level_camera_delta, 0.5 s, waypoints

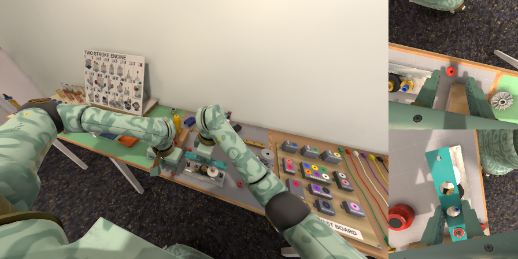R 46 451 282, -1 100 -2, -35 -2 -94, 27. L -99 469 256, 0 100 0, -94 0 34, 40. Base. Head 20 45. Camera 560, 0 71 71, 100 0 0

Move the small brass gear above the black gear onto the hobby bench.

R593493467501500500473 L547500504500562501503 B500500500
